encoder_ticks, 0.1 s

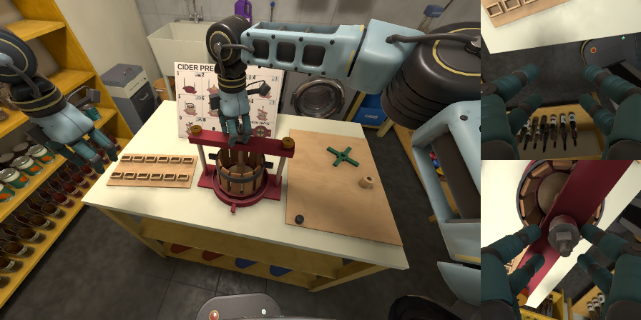R joints 112 11 -105 73 -65 87 41, 507 -14 1083, -2 -1 -100, -96 -30 2, 39, tips 19 -27 131, 19 28 131, -19 27 131, -19 -27 131. L joints 104 69 -85 112 -79 105 -70, 421 300 1105, 0 0 -100, -40 -91 0, 43, tips 19 30 131, 19 -30 131, -19 -29 131, -19 29 131. Torso joints 725. Base. Head -4 50. Camera 131 -4 1421, 64 -5 -77, -7 -100 0
3328,2169,849,2877,1305,3042,2517,39,19,-27,131,19,28,131,-19,27,131,-19,-27,131,3226,2838,1082,3320,1154,3238,1254,43,19,30,131,19,-30,131,-19,-29,131,-19,29,131,725,0,0,2048,2002,2614

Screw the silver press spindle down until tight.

3307,2199,892,2926,1261,3063,2114,39,19,-28,131,19,28,132,-19,27,131,-19,-27,131,3226,2838,1081,3320,1154,3238,1253,43,19,30,131,19,-30,131,-19,-29,131,-19,29,131,725,0,0,2048,2002,2614
